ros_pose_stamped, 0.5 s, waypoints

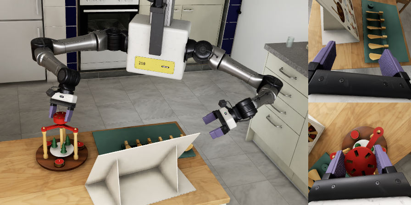R 605 -304 210, 51 -5 -86, -9 -100 0, 61. L 485 322 212, 27 -79 -55, -93 -35 5, 94. Base. Camera 1898 264 1101, -86 -12 -50, -18 98 9
right_pose: {position: {x: 0.6054, y: -0.3041, z: 0.2103}, orientation: {x: 0.963, y: -0.045, z: 0.267, w: 0.014}}
right_gripper: {position: 0.0609}
left_pose: {position: {x: 0.4853, y: 0.3224, z: 0.2119}, orientation: {x: 0.729, y: -0.492, z: 0.380, w: 0.287}}
left_gripper: {position: 0.0940}
base: {forward: 0.0000, left: 0.0000, turn_left: 0.000}

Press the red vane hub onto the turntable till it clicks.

right_pose: {position: {x: 0.6040, y: -0.3043, z: 0.1882}, orientation: {x: 0.963, y: -0.045, z: 0.267, w: 0.014}}
right_gripper: {position: 0.0518}
left_pose: {position: {x: 0.4852, y: 0.3226, z: 0.2121}, orientation: {x: 0.729, y: -0.492, z: 0.380, w: 0.287}}
base: {forward: 0.0001, left: 0.0001, turn_left: 0.000}
